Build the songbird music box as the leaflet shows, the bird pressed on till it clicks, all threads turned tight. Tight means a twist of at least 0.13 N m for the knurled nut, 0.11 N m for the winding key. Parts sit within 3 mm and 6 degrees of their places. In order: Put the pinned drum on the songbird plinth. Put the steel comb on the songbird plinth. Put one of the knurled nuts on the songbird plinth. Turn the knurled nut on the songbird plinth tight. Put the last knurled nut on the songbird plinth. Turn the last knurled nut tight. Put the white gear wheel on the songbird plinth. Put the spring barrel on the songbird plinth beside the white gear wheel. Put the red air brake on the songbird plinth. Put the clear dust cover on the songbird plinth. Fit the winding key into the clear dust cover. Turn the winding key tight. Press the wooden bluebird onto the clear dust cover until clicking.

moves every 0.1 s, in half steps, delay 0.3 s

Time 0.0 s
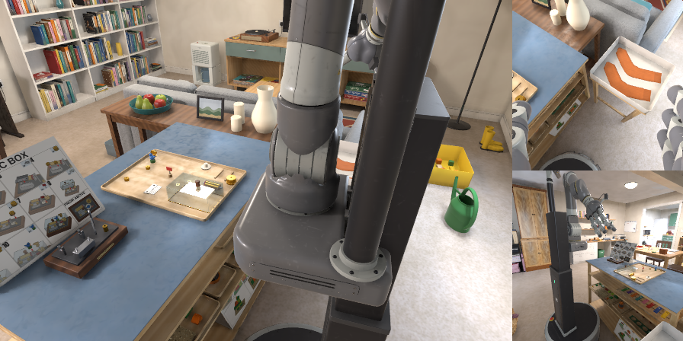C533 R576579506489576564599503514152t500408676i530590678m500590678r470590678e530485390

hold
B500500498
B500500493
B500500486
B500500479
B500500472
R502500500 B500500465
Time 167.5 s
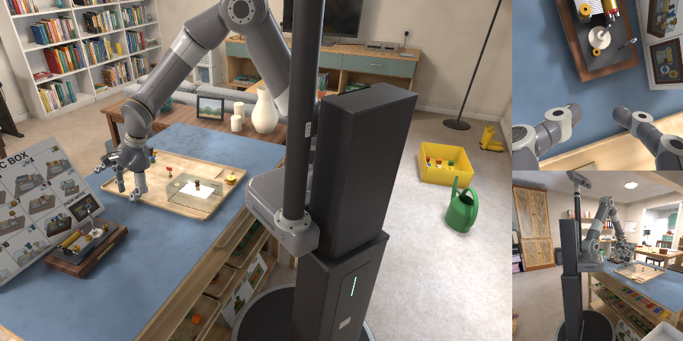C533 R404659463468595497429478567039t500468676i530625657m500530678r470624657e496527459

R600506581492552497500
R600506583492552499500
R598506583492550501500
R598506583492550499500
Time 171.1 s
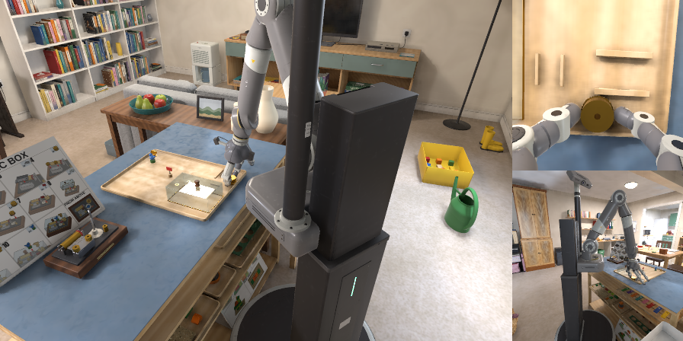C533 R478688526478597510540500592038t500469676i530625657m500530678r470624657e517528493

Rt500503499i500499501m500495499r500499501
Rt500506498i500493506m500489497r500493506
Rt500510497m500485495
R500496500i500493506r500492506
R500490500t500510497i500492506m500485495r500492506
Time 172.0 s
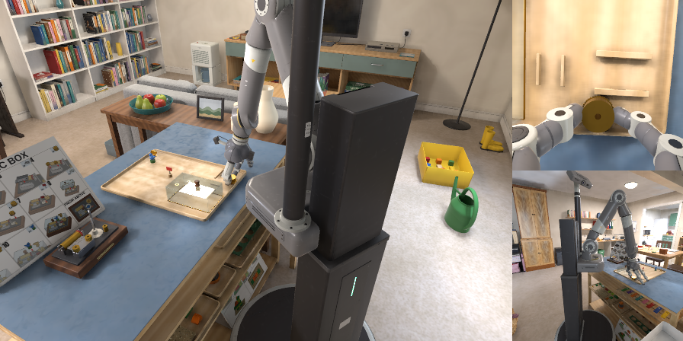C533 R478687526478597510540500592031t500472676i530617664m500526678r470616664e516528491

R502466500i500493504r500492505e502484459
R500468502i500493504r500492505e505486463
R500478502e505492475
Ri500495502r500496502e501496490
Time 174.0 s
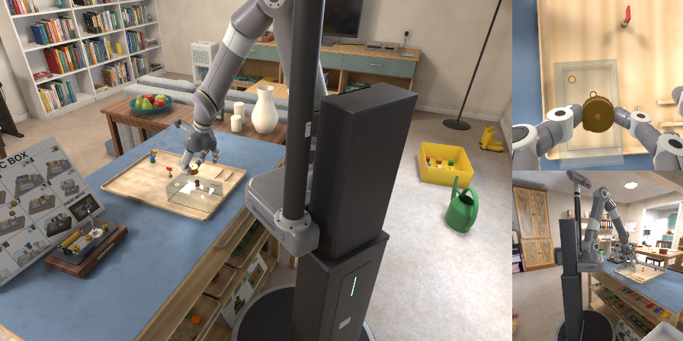C533 R443661501470594515551502586031t500472676i530594677m500526678r470595676e517519459

R399482429489508508500
R399482429489510508500
R397482428492510501500
R395484428497510494500
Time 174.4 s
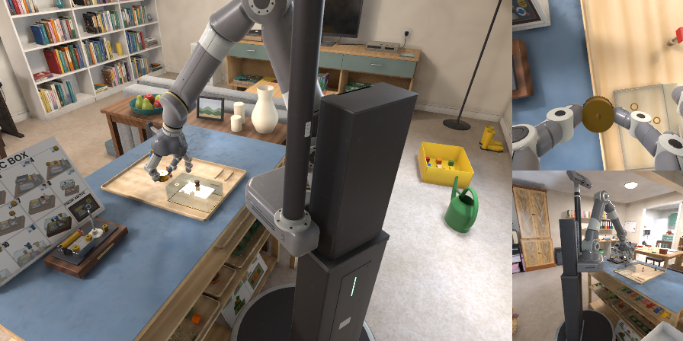C533 R420657485467594510557512581031t500472676i530594677m500526678r470595676e508521454

R397488428502510488500
R402494431508510483500
R406504434510510482500
R411514438510510486500
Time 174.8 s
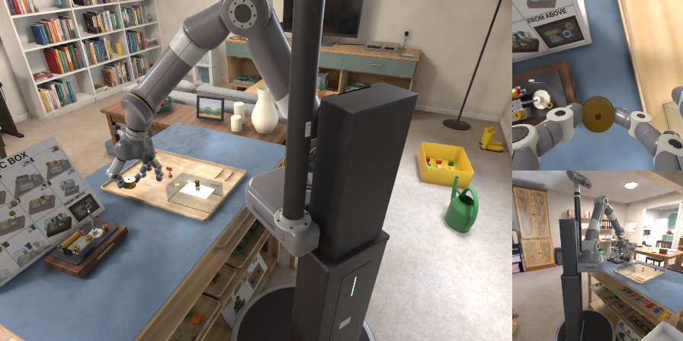C533 R398653469468594507563516576031t500472676i530594677m500526678r470595676e496527446

R433528455507506491500
R464540477
R487534494500502502500
R498514498
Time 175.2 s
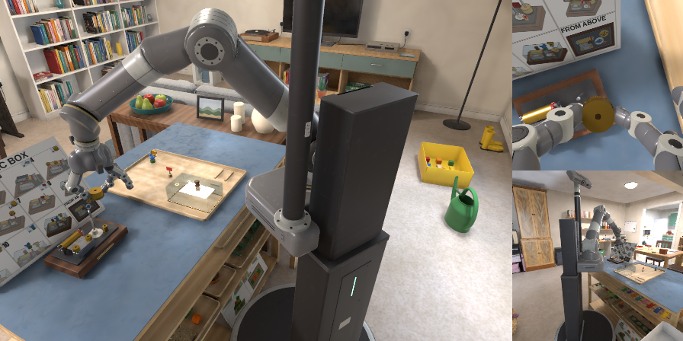C533 R377654454482597515571502571031t500472676i530594677m500526678r470595676e478542432

hold
hold
hold
hold
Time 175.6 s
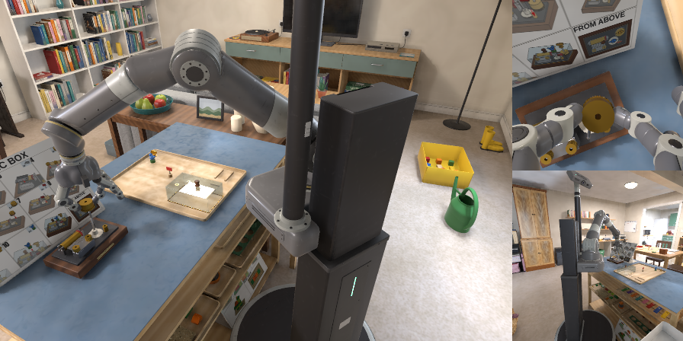C533 R372661451484597517572500569031t500472676i530594677m500526678r470595676e472549429

R500502502
R500506502500500498500
R500508500
R500506500
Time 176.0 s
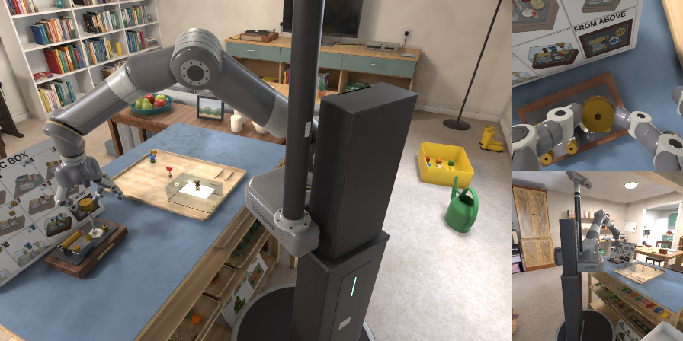C533 R372661451483597517572500569031t500472676i530594677m500526678r470595676e472549429

R500506500
R500508500
R500506500
hold
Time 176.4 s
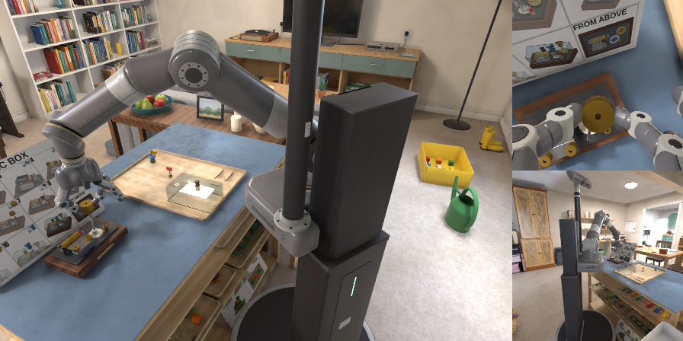C533 R372662451484597517572500569031t500472676i530594677m500526678r470595676e471550430

hold
hold
hold
R500518500
R500538500
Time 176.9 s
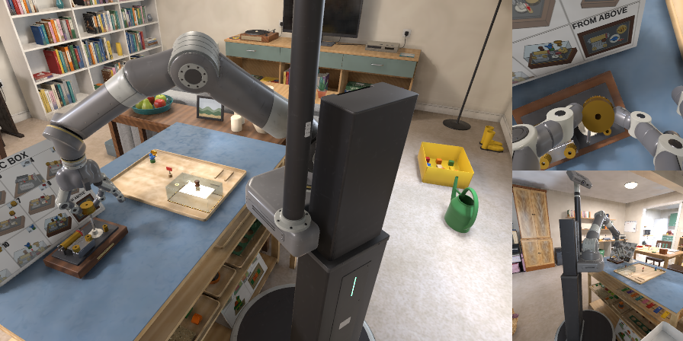C533 R372664451484597517572500569031t500472676i530594677m500526678r470595676e470551429

R500548500
R502546500
R502538500
R500532500
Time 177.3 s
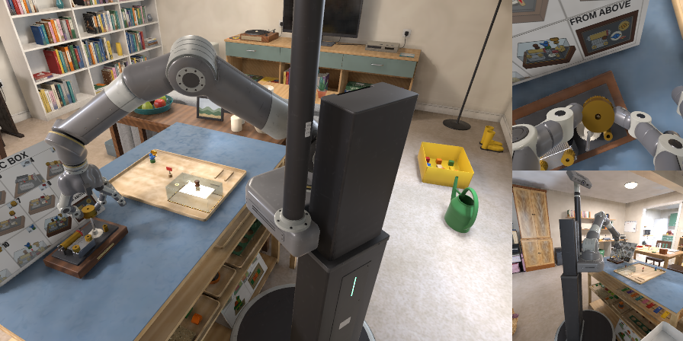C533 R372669451484597517572500569031t500472676i530594677m500526678r470595676e469552429

R500524500
R502516500
R502510500
R500506500t500507498m500489497
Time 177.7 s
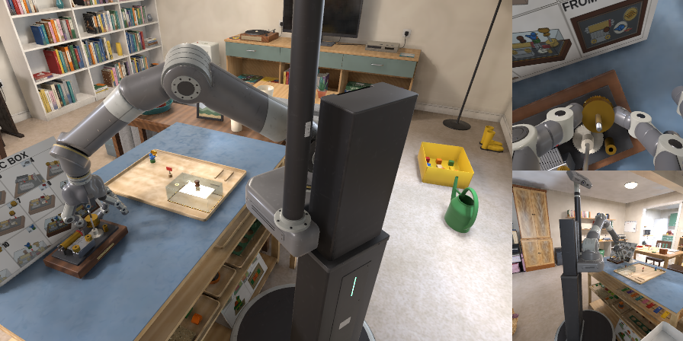C533 R372677451484597517572500569031t500472676i530594677m500526678r470595676e466556429

R500504500t500502499m500496499
Rt500499500m500501500
Rt500498500m500502500
Rt500497500m500503500
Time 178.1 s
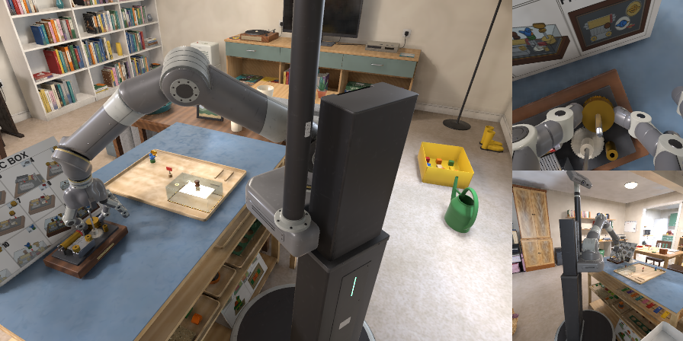C533 R372680451484597517572500569032t500472676i530594677m500527678r470595676e465558429

Rt500496500m500504500
Rt500493500i500515492m500505500r500513493
Rt500493500i500522487r500520489
Rt500493500i500523486
Ri500516489r500514491
Rt500499500i500510492r500512491
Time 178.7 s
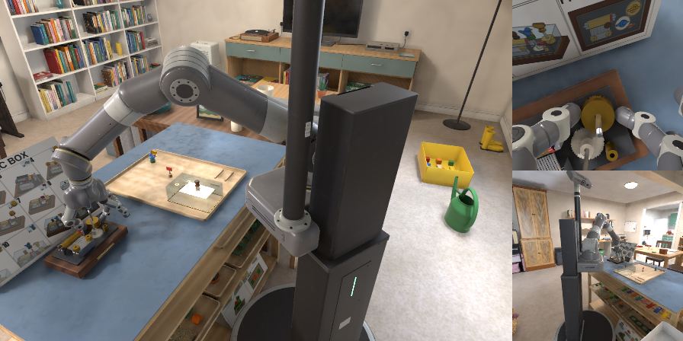C533 R372680451484597517572500569042t500467676i530601674m500532678r470600673e465558429

R500496500t500502500i500506495
R500494500r500506495
Ri500504496
Ri500502498r500502498
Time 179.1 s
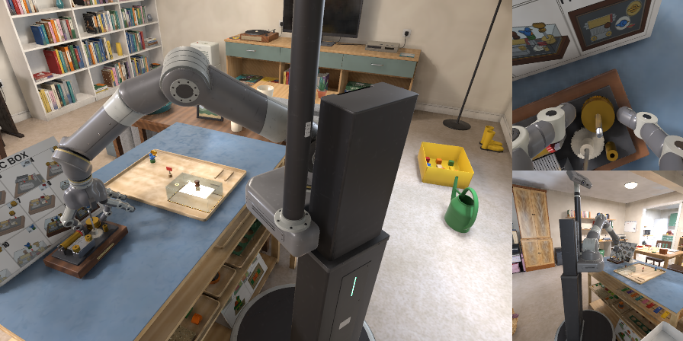C533 R372680451484597517572500569048t500462676i530621660m500534678r470620661e465558429

Ri500502498r500501499
Ri500504497
R502492500
R500464500i500502498
R503434504500498500500
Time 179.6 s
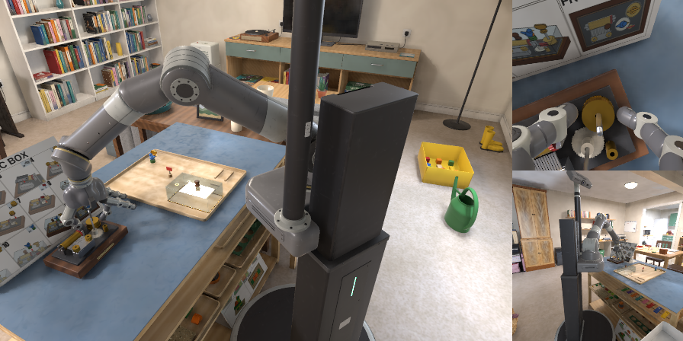C533 R372679451484597517572500569046t500464676i530622660m500534678r470624657e465558429

R508416515500492500500
R516418530500486500500
R528446559499472506500
R542480581496456515500t500501500m500499500
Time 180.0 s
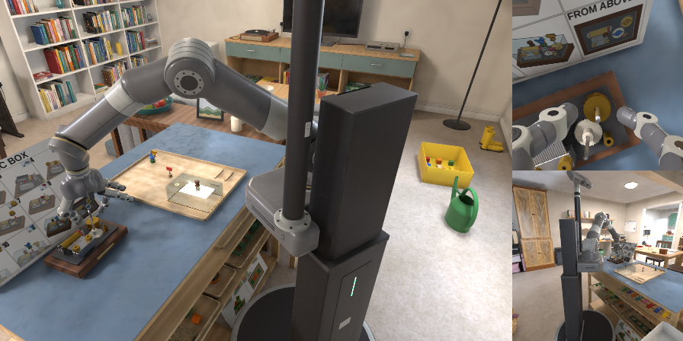C533 R373669451483597517571500570046t500464676i530625657m500534678r470624657e468554429

R547498590501450518500t500505500m500495500
R546502586507448519500
R544504581514446516500t500505500e545464577
R545502589523442507500i500499501m500496499r500499501e537476565
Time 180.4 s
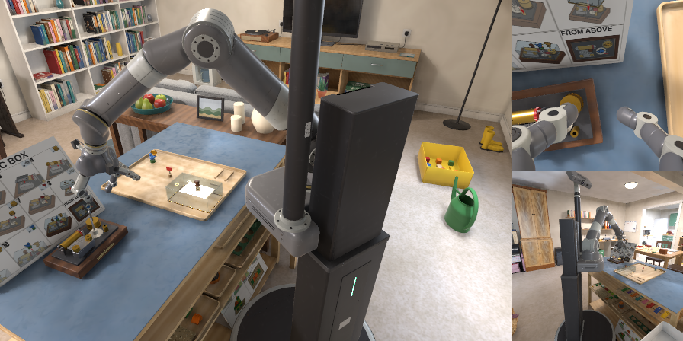C533 R379660465473596510551505586046t500464676i530625657m500533678r470624657e478541440

R547504592530438498500t500501500i500500499m500499500r500501500
R547506592533438493500t500502500i500499501m500497500r500499500
R545504591533438489500t500500501i500501499m500500501r500500499
R545504591533438487500t500500501
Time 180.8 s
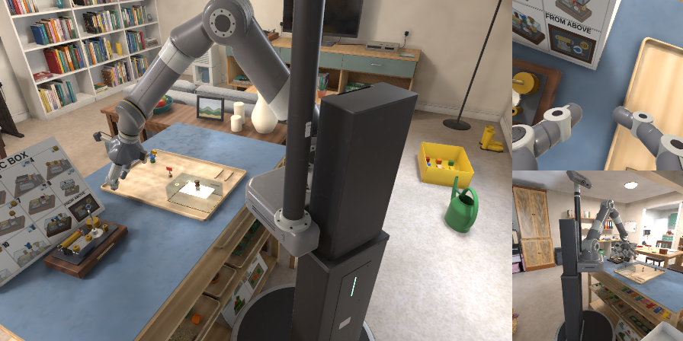C533 R389660484461592509509494599035t500469676i530624657m500528678r470624657e487533457

R545506593530438484500m500501500r500503497
R543506593522440473500r500503497
R541506591513442464500r500503497
R536508588502448457500t500500499
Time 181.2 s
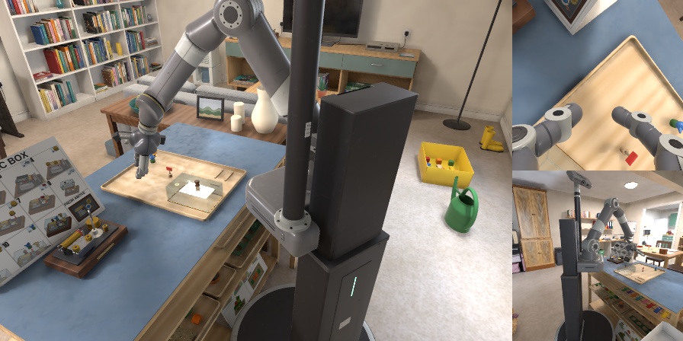C533 R399662504463592513461471587035t500470676i530625657m500528678r470620661e493531469

R536508586494452456500r500503497
R536512584489456461500r500503497
R532522572488464471500r500503497
R518534544492480485500r500504497
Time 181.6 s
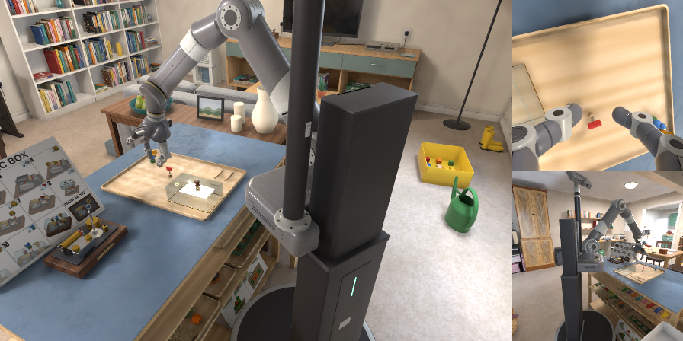C533 R408663524484598508422482560035t500470676i530625657m500528678r470618663e493535484

R506538515497492496500
R500524502
R502506500502500500500r500505496
Rr500505496
